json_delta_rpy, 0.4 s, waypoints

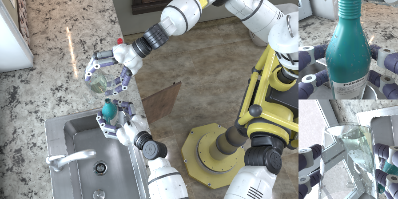R 840 337 1125, 54 62 -57, -65 -12 -75, 97, tips 30 -62 234, 29 61 234, -29 64 234, -29 -65 234. L 760 400 961, 86 -35 -37, -38 -93 -1, 69, tips 30 49 234, 29 -46 233, -29 -49 234, -29 51 235. Camera 443 820 2199, 12 -42 -90, -91 -41 7

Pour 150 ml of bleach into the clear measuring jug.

{"right": {"position": {"x": 0.0, "y": -0.1, "z": 1.2}, "rotation": {"roll": 0.0, "pitch": -0.1, "yaw": 0.0}, "grip": 0.41, "thumb": {"thumb_x": 0.0, "thumb_y": 21.7, "thumb_z": -3.1}, "index": {"index_x": 0.0, "index_y": -34.1, "index_z": -6.1}, "middle": {"middle_x": 0.0, "middle_y": -35.0, "middle_z": -6.0}, "ring": {"ring_x": 0.0, "ring_y": 35.8, "ring_z": -6.0}}, "left": {"position": {"x": -0.6, "y": -0.2, "z": 1.4}, "grip": 0.27, "thumb": {"thumb_x": 0.0, "thumb_y": -29.0, "thumb_z": -7.4}, "index": {"index_x": 0.0, "index_y": 36.5, "index_z": -11.0}, "middle": {"middle_x": 0.0, "middle_y": 39.7, "middle_z": -11.1}, "ring": {"ring_x": 0.0, "ring_y": -42.0, "ring_z": -12.9}}}
